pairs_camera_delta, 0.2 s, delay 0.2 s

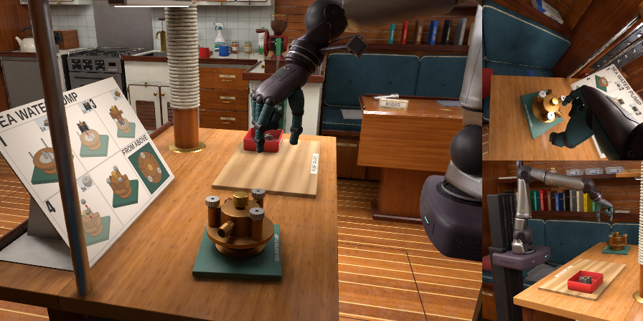R 66 -34 727, -1 94 35, -82 19 -53, 41, tips 15 8 125, 15 85 126, 6 43 74, -10 40 66, -22 39 59. Base. Camera 432, 1 -93 -36

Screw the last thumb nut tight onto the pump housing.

position x=+16 y=-29 z=-7 rotation rx=+0.0 ry=+0.0 rz=-0.1 grip=+11 thumb thumb_x=+0 thumb_y=-8 thumb_z=+0 index index_x=+0 index_y=+8 index_z=+0 middle middle_x=+0 middle_y=+0 middle_z=+0 ring ring_x=+0 ring_y=+0 ring_z=-1 little little_x=+0 little_y=+0 little_z=+0 | base forward=+0 left=+0 turn_left=+0.0
